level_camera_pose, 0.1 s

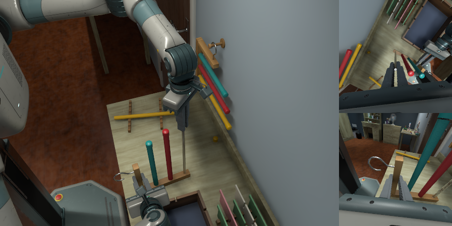R -163 916 521, -32 45 83, 93 0 36, 19. L 3 708 591, 0 100 0, -54 0 -84, 9. Base. Camera 1029, -4 74 67, 100 6 0
R459729380468545583593500536019 L501677398500600500446500416009 B500500500

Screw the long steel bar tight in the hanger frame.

R459729380468545583593500536000 L501677397501600501436501423019
